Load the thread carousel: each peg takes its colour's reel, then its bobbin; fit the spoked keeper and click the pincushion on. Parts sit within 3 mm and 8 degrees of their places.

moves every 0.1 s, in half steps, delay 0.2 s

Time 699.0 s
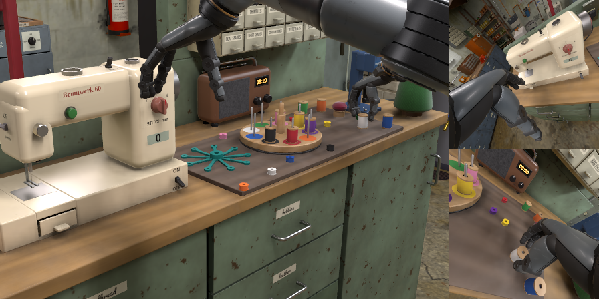C519 R604620665500600499443501582036t517521624i526574624m506573624r487540566e702578610 L486558491500600500595500468096t517513622i529394623m506393625r482393621e558524409

Rt500503499
Rt501510497i500497499m500498498r500500497
Rt501516495i500494498m500494497
Rt501514496r500500497
Rt501514497i499491498m500492498r500500497
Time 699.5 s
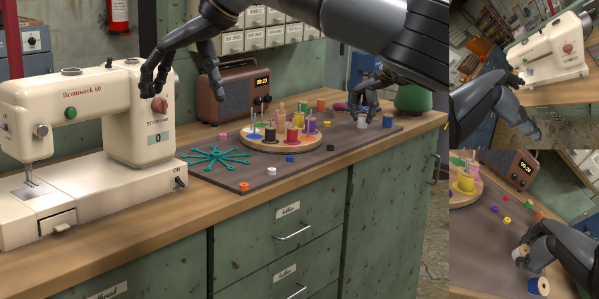C519 R604621665500600499443501582023t517528623i525568625m506567624r487540565e702578610 L486558491500600500595500468096t517513622i529394623m506393625r482393621e558524410

R498496501r500500497
R497482500500498500500t502514496m500493498r500500497
R493464498500496500500t502515496r500500497
R474444490500494500500
R448428483500494500500
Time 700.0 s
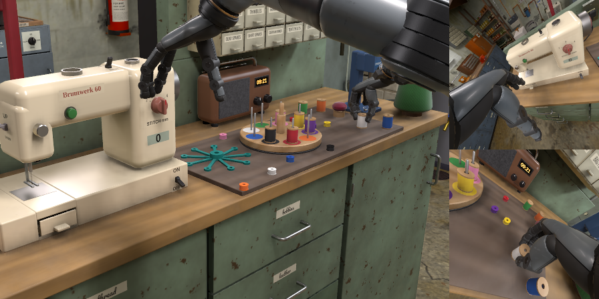C519 R604619665500600499442501582022t517528623i525567625m506566624r487540560e702577610 L486558492500600500595500468096t517513622i529394623m506393625r482393621e558524410

R427432477500494500500r500501498
R416444473500492500500e440466549
R409456471500492500500
R405464469500492500500r500502499
R404472468501492502500
